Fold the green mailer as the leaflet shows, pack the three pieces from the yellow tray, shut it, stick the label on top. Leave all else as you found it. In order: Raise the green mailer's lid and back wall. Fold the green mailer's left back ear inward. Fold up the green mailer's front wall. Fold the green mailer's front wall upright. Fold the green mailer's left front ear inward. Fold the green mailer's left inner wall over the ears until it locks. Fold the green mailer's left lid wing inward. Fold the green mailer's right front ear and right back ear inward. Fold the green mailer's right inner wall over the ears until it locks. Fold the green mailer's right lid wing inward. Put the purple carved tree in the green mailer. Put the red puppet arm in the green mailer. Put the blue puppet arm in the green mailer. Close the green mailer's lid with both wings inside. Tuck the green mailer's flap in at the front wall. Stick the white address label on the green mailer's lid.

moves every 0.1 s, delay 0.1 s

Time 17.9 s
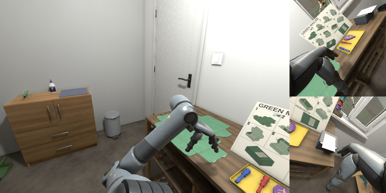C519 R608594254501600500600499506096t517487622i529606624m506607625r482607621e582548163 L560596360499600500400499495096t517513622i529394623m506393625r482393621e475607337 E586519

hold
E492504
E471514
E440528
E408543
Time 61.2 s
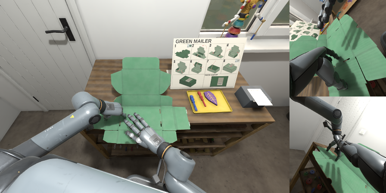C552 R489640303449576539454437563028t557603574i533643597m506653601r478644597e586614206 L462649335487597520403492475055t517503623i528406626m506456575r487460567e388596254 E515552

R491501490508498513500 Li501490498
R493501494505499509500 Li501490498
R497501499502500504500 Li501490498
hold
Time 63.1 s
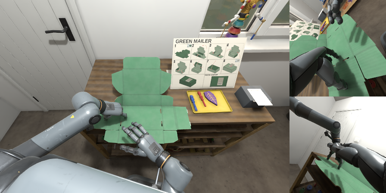C552 R486639300439565545462426556027t574547610i530618618m506564613r485575615e576615196 L462650335487597520404492475057t517503623i528403624m506456575r487460567e389597254 E515552

Rt453456504r501482465
Rt476480497m500499493r500497488 Li500498500
Rt489493498r500499494
Rt496497499 Li500498500
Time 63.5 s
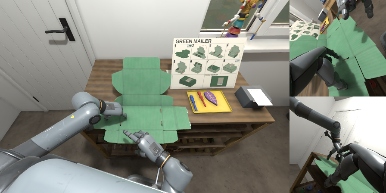C552 R486639300439565545462426555068t521490623i529606623m506544576r487540571e576615196 L462650335487597520404492475057t517503623i528403625m506456575r487460567e389597254 E515552

Li500499500
R500502502t499502501i499491502
R498509501503500503500t500508502i499489502
R496517501506500505500t500511501 Li500499499
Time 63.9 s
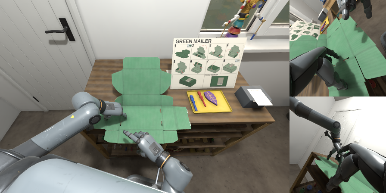C552 R486639300439565545462426555069t517488622i529603624m506544575r487540567e576615196 L462650335487597520404492475057t517503623i528403625m506456575r487460567e388597254 E515552

R494524505508500506500i500495500
R493524510509501507500t500505500
R495515520t499509501i499490500m500500499r500500499
R497504527499502500500t500501500i500499500r500501500
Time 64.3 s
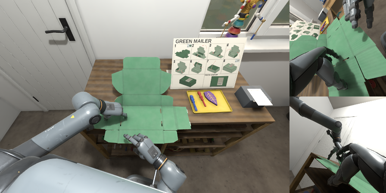C552 R483648303433552553471416545052t517499623i528593625m506544575r487540567e563619197 L462650335487597520404492475057t517503623i528403624m506456575r487460567e389597254 E515552

R499495523493506497500t500499500i500502500r500500501 Li500500501
R499491513489509496500r500500501 Li500500501
R499488507487511496500m500500501
R500488507487512495500t499501500
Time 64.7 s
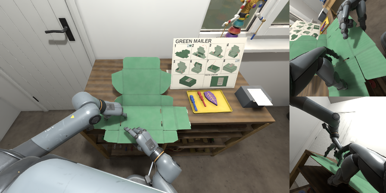C552 R483646311441560553473423557053t517498623i528592625m506544574r487540567e559619196 L462650335487597520404492475057t517503623i528404625m506456575r487460567e388597254 E515552

R500490509486511496500
R501492511486510498500
R502493512486510499500t500505501
R502494512485511499500 Li500501500
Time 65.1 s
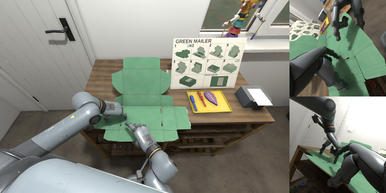C552 R484643314452573548481438576056t516495623i528593625m506544575r487540567e552619195 L462650335487597520404492475057t517503623i528403625m506456575r487460567e388597254 E515552

R501495512485511499500t500508501
R501496512485510499500e482503510
R502497513485509499500t501510502e491506518
R502497515484508501500e496508525
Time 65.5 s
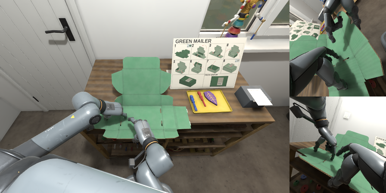C552 R485642317458582539492454589056t516496623i528593625m506544575r487540567e545619197 L462650335487597520404492475057t517503623i528403625m506456575r487460567e389597254 E515552

R502498516484507502500t502510502e499508530
R502499517484507502500t502511502e500507532
R502501517484507502500t502512502e500506534 Li500502501
R502503517483507503500e500505535
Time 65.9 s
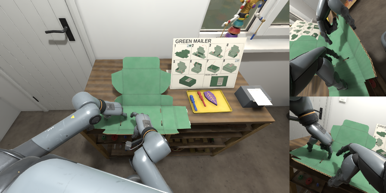C552 R486640322459589521505480598055t516497623i528593625m506544575r487540567e545623212 L462650335487597520404492474057t517503623i528403625m506456575r487460567e388597254 E515552

R502505517483506503500t502512501e501504535
R502507517483506503500e502502534
R503509515484507503500t502511501e502501531
R503510512484507503500t502509501e503500527 Li500502500
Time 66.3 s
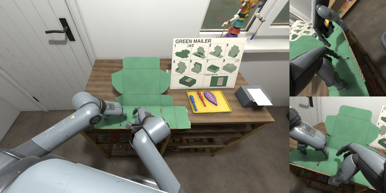C552 R487640326455589504513502599051t517501623i528593625m506544575r487540567e546624223 L462650335487597520404492474057t517503623i528404625m506456575r487460567e388597254 E515552

R503511508485508503500t501508501e503499522
R504512505486510502500t501507501e504499517
R505512502486512501500t500506501e504499515 Li500503501
R505512501485511501500t500505501e505498515
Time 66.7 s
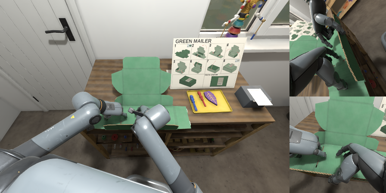C552 R489642327450586490524525594049t518503624i528593625m506544575r487540567e547624233 L462650335487597520404492474057t517503623i528403625m506456575r487460567e389597254 E515552

R504512502485508502500t499504501e505497517
R503512503484505503500e506497518
R502512502484503503500t498505501e508496520
R502513501486501502500e509496518
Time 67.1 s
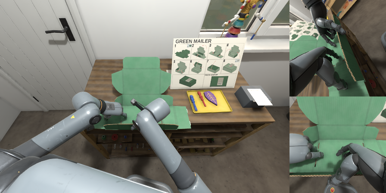C552 R490645327443579476533549581051t518500624i528593625m506544575r487540567e550622242 L462650335487597520404492474057t517503623i528403625m506456575r487460567e389597254 E515552

R501514499490500501500e506498510 Li500504500
R501515498
Rt500503500i500501500
Rt500502499
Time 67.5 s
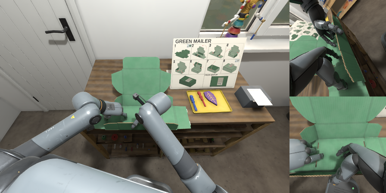C552 R490644327442576472532554578049t517502624i528592625m506544575r487540567e551622245 L462650335487597520404492474057t517503623i528404624m506456575r487460567e389597254 E515552

Ri500502500 L497510500t500502500i500502501
Rt500501500 L498501501
L500489501i500501501e500500507
Rt500501500 L501475502499501503500e498497508
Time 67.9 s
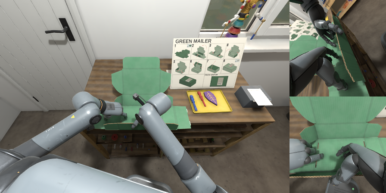C552 R490644327442576472532553578050t516501623i528591625m506544575r487540567e552622244 L462649334485597518404490474059t517505623i528404625m506456575r487460567e389597255 E515552

Ri500504500 L500465502i500498500
Ri501505500 L496465503499498500500
Rt501502501 L494470504497495497500
Rt501501501i500505500 L493483505495491494500
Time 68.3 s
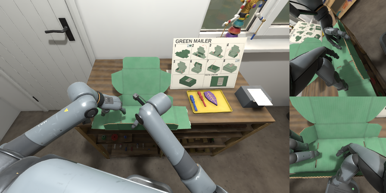C552 R490644327442576472532553578050t516500623i528591625m506544575r487540567e552622244 L461636335484597518404489474059t517505623i528403625m506456575r487460567e387594257 E515552

Ri500506500 L494495506494488492500
L494501507493486491500
Ri501507500 L494502507493486490500
Rt502503501 L493503507493487490500
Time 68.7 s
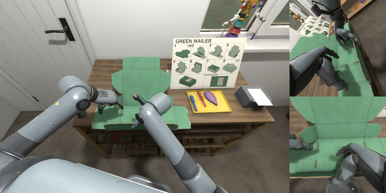C552 R490644327442576472532553578052t516499624i528591625m506544575r487540567e552622244 L459632337494600506410497456059t517505623i528403625m506456575r487460567e388597254 E515552

L493503507493487490500
Rt501506501i500499500m500500499r500500499 L492503507493486491500
Rt501517501i499486500m500500497r500500497 L492503506493486491500
Rt501531499i498473498 L492504506493486491500
